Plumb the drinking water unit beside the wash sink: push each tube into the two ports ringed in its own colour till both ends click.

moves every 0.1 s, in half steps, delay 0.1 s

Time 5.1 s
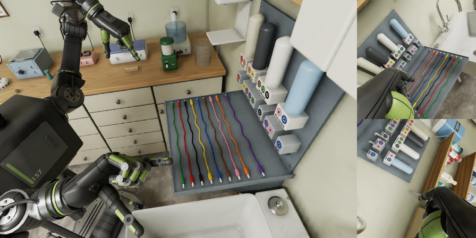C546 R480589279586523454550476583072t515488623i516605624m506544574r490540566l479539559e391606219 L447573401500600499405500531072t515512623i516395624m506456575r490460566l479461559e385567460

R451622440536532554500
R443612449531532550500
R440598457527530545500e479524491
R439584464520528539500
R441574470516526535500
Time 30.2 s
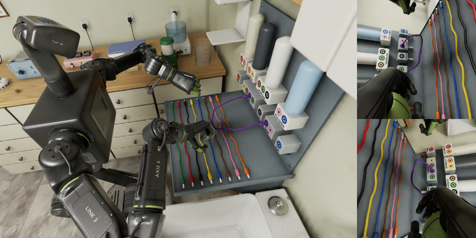C546 R515638349555578471555492583006t518532606i518563607m506544574r490540566l478539559e468617268 L508639424547578542425510566006t517468606i518438608m506456574r490460566l478461559e447620491

R512522487496536506500 L514524518503464507500
R516526487496536506500e528506538 L516526524502464506500
R519528488496536506500e527504535 L517528528502464506500
R523528489496536506500 L519530531502464506500e518506480
R527530487496536506500 L521530532500464506500
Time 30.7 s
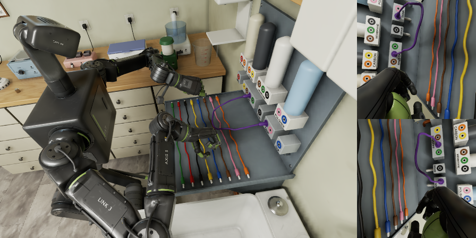C546 R519646344537579452580498559006t518532606i518563607m506544574r490540566l478539559e476619277 L512647431524579556407503537006t517468606i518438608m506456574r490460566l478461559e454623484

R531530486498536505500 L524528534500464506500
R533532485498536505500 L526532533503464507500
R539530485496536506500 L530530531502464506500
R544530487496534506500 L535528529502466506500
R552526495497530503500 L545526521501470504500
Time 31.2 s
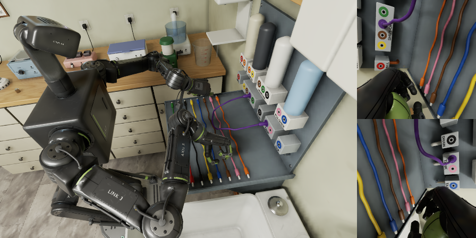C546 R528654341516579441595504532006t518532606i518563607m506544574r490540566l478539559e481623287 L518655440501579561400497506006t517468606i518438608m506456574r490460566l478461559e459626478

R556522501497526503500 L553522514501474504500
R552516505499520503500 L552516505501480504500
R544510508498512501500 L548508501501486502500
R531504507499506498500 L533504498500492500500
R517500506500504500500 L519500499499496498500
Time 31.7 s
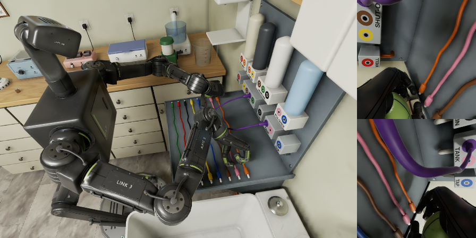C546 R541660341502578438599508513006t518532606i518563607m506544574r490540566l478539559e485624298 L531661443486578560401493486006t517468606i518438608m506456574r490460566l478461559e465626468

R507498502 L508498499
R500498500
hold
hold
R512510502501500497500 L506510498501504502500
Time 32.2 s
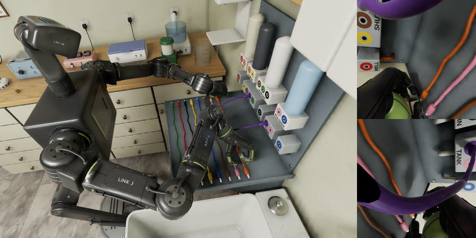C546 R543660342501578438599508511006t518532606i518563607m506544574r490540566l478539559e485624299 L533661442486579560401493485006t517468606i518438608m506456574r490460566l478461559e466626467

R524522506500500496500 L511524496500508506500e505500491
R522528506500500496500 L512528493500508506500
R515526505 L509524494499506503500
R504520500 L501520497
R497512499e501500502 L498512501
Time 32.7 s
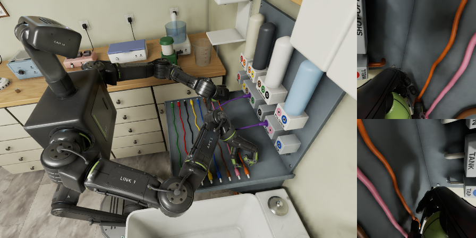C546 R548667343502579438599506511006t518532606i518563607m506544574r490540566l478539559e485627302 L536668441486578561401490490006t517468606i518438608m506456574r490460566l478461559e466628465

R497504499
L497500499
hold
hold
hold
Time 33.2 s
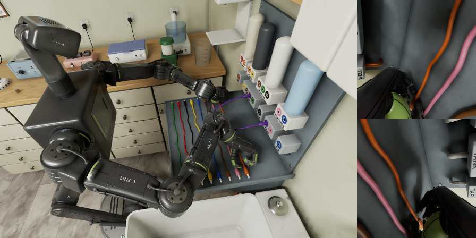C546 R548667343503579438599506511006t517532606i518563607m506544574r490540566l478539559e485627302 L536669441486578561401490490006t517468606i518438608m506456574r490460566l478461559e466628465

R497500499t500504500i500496501 L498500501t500496500i500505500
R497502499
Rt500504500i500495500 L498502501t500496500
R497504499i500495500 Li501505500
Ri501495500 Li501505500
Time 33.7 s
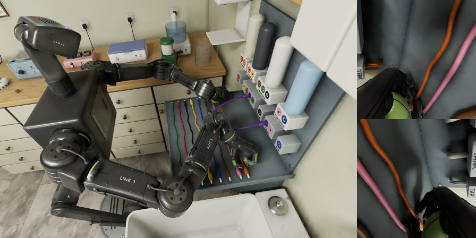C546 R548667343503579438599505511000t517536607i518557608m506544574r490540566l478539559e485627302 L536669441486578561401490490000t517464606i519443608m506456574r490460566l478461559e466629465

Rt500498500i501495500 Lt500502500
Rt500496500i500495500 Lt500504500i500505500
Rt500497500i500495500 Li500505500
Ri500495500
Ri501496499 Li501505499
